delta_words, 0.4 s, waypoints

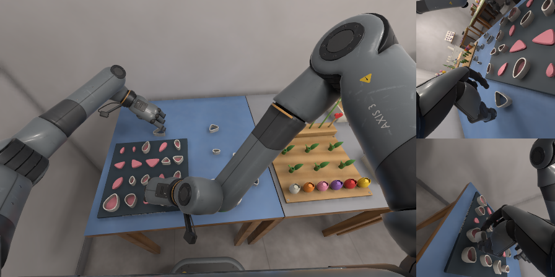R -132 547 207, -4 93 36, -99 -9 12, 10, tips 16 27 123, 25 64 125, 6 44 66, -13 41 59. L -204 557 508, 23 93 30, -87 6 48, 32, tips 17 -13 123, 27 -79 125, 6 -43 74, -13 -40 66. Base. Head -2 52. Camera 616, 0 79 61, 100 0 0

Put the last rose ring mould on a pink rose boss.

R left 29 down 3 ccw 18 close 10t501506499i500494499m500500500r500499500 L right 0 close 1t499500500i500500500m500500500r500500499 B500500500 E499500
